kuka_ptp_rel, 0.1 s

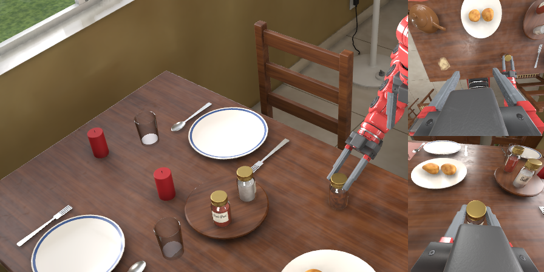R joints -15 -2 19 25 4 -14 42, 629 -227 89, 81 -9 -57, -11 -99 0, 43. L joints 0 36 -12 1 7 -36 25, 686 -16 409, 0 0 -100, 0 -100 0, 80. Torso joints 793. Camera 1638 429 1272, -50 -59 -64, -69 72 -12

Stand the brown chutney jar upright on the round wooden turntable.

R: GRIP(30.4)
L: PTP_REL {A1 0.05, A2 0.00, A3 -0.04, A4 0.00, A5 0.02, A6 0.00, A7 0.02}
